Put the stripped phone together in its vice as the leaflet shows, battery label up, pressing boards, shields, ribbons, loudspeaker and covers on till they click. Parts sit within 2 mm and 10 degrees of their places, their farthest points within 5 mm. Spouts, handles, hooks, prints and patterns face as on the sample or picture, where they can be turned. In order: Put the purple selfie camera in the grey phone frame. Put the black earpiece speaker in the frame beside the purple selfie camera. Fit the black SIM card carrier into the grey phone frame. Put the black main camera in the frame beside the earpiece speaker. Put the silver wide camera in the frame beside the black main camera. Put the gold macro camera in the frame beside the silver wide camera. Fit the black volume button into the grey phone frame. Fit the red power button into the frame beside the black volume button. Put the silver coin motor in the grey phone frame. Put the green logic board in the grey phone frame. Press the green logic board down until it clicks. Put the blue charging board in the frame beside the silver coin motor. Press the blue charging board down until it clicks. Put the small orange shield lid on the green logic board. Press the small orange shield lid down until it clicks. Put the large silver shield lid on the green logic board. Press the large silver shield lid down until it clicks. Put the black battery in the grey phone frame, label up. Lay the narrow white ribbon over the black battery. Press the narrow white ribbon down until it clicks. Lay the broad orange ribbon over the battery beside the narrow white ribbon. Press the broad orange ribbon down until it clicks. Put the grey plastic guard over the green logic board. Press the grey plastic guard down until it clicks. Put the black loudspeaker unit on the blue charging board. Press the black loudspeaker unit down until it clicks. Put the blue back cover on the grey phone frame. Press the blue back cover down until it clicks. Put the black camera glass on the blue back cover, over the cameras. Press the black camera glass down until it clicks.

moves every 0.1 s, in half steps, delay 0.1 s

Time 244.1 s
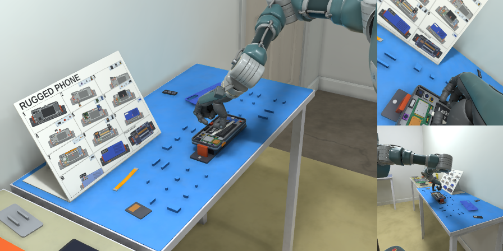C530 R511684560498600499420499560009t517530607i518563608m506544575r490541566l478539560e570614617

Rt500498500i500499500m500499500l500501500
Rt500502500
Rt501508498i501495498m500500498r500500499l501500499
Rt500501500i500501500m500501500r500500501l501500500
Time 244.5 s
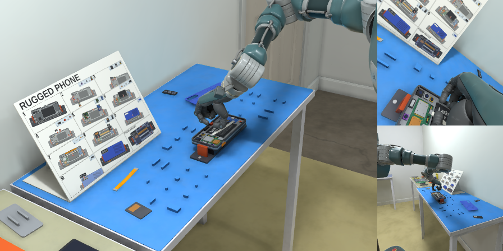C530 R511684560498600499420499560007t517530606i518561607m506543574r490541566l478539559e570614617

Rt500500501
Rm500500501
hold
hold
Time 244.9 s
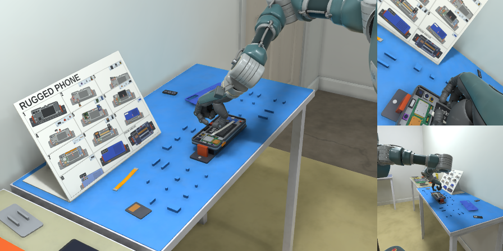C530 R511684560498600499420499560005t518532607i518561607m506544574r490541566l479539559e570614617

R503518498
R505536497
R507542495
R507534495501498502500
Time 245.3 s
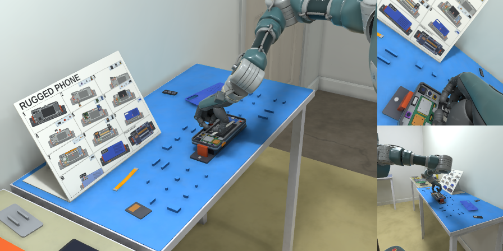C530 R511688560498600499420499560005t518533607i518561607m506544574r490541566l479539559e570616617

R505520497
hold
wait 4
R500500500
hold
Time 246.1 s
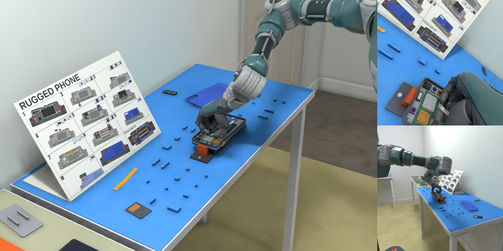C530 R512692560497600499419498559005t518533607i518561607m506544574r490541566l479539559e570618616

R500500497
hold
hold
R502500499
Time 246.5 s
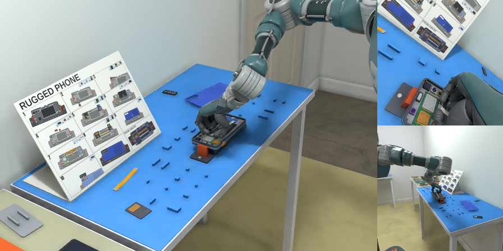C530 R511691560497600499419498559005t518533607i518561607m506544574r490541566l479539559e570618616

hold
hold
R505500497
R508500494
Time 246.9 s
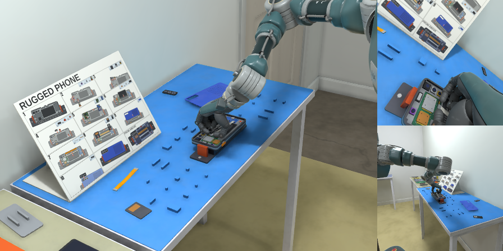C530 R512691560497600499419498559005t518533607i518561607m506544574r490541566l479539559e570618616

R510502493
R508502494
R508500494
R508500494
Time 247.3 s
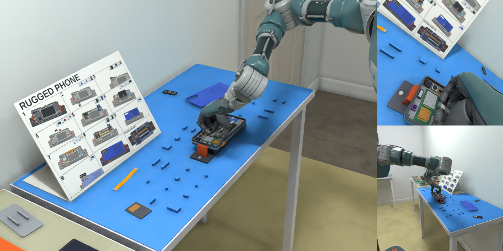C530 R513691559497600499419498559005t518533607i518561607m506544574r490541566l479539559e570618616

R507502495
hold
hold
hold
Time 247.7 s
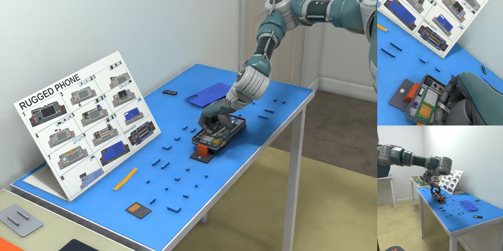C530 R514691558497600499419498559005t518533606i518561607m506544574r490541566l479539559e570619616

hold
R503502498502500499500
hold
hold
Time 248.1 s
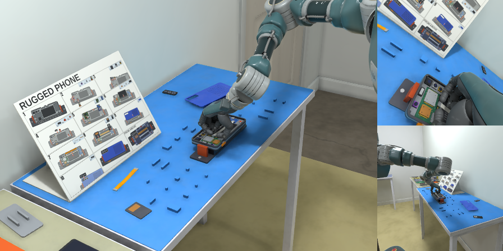C530 R514691558498600499419498559004t518533606i518561607m506544574r490541566l479539559e570619616

Rt500499500
hold
hold
hold
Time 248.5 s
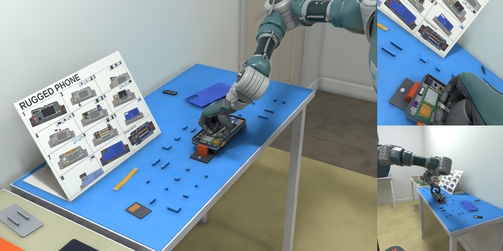C530 R514691558498600500419498559005t518533606i518561607m506544574r490541566l479539559e570619616

hold
R503500498
R505500497
R505500497
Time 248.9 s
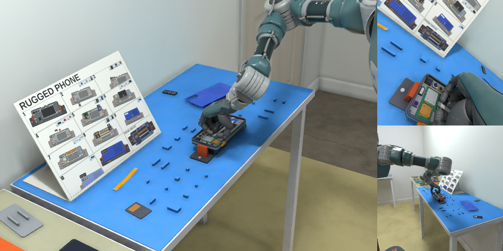C530 R514691558498600500419498559005t518533606i518561607m506544574r490541566l479539559e570619616

R505500497498500501500
R505502494
R507502495
hold
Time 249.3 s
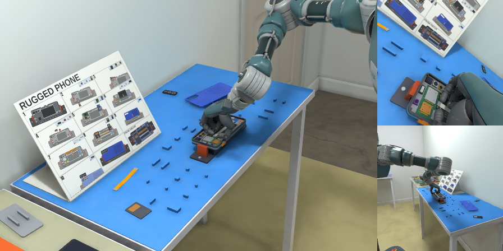C530 R515691558497600499419499559005t518533606i518561607m506544574r490541566l479539559e570619616

hold
Rt500500501
hold
hold
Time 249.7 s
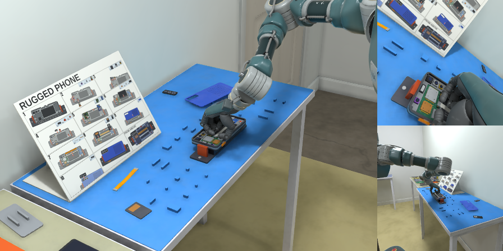C530 R515691558498600499419499559005t518533606i518561607m506544574r490541566l479539559e570619616

hold
R502502496
hold
R505502497
hold
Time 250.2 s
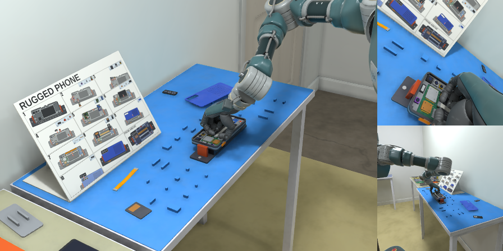C530 R515691557498600499419499559004t518534606i518561607m506544574r490541566l479539559e570619616

R503502498t500498500
hold
Rt499498501
Rt499498501
R499502498
R498500501
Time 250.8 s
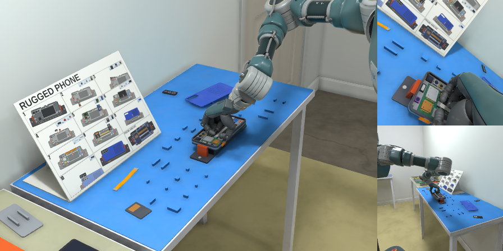C530 R516691557498600499419499559004t517533606i518561607m506544574r490541566l479539559e570619616

R498492501t500498501e498488501
R502482503501500502500
R517474517507500510500t501500500
R534474535515500518500t501501500
